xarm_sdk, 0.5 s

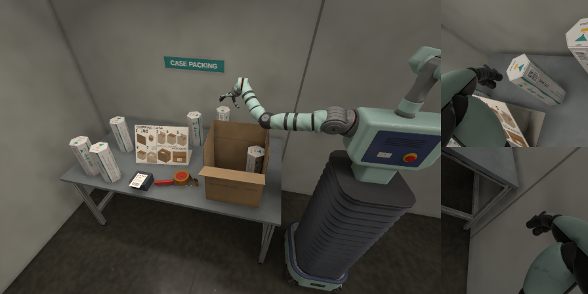R 288 -281 304, -1 0 -100, 64 77 0, 81, tips 13 -31 89, 18 110 90, 4 111 91. L 388 752 486, 0 1 -100, -50 -87 -1, 81, tips 13 31 89, 18 -111 90, 3 -110 91. Base. Camera -840 605 1157, 76 13 -64, 17 -99 0
right.set_servo_cartesian([288.0, -281.2, 304.4, -179.8, -0.3, 140.5])
right.set_gripper_position(850)
right.move_thumb(13.0, -31.2, 88.6)
right.move_index(17.7, 109.7, 89.9)
right.move_middle(3.6, 110.6, 90.8)
left.set_servo_cartesian([387.5, 751.6, 486.5, -179.5, 0.5, -30.0])
left.set_gripper_position(850)
left.move_thumb(13.1, 30.9, 89.2)
left.move_index(17.9, -110.5, 89.9)
left.move_middle(3.2, -110.4, 90.6)
base.move(0.0, 0.0, 0.0)

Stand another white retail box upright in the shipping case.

right.set_servo_cartesian([288.1, -278.8, 305.1, -179.7, -0.2, 140.5])
right.move_thumb(12.9, -31.3, 88.4)
right.move_index(17.7, 109.8, 90.4)
right.move_middle(3.6, 110.6, 90.7)
left.set_servo_cartesian([387.3, 753.8, 484.4, -179.6, 0.4, -30.0])
left.move_thumb(12.3, 30.3, 89.0)
left.move_index(18.0, -110.0, 90.0)
left.move_middle(3.2, -110.9, 90.5)
base.move(82.0, 42.2, -1.4)
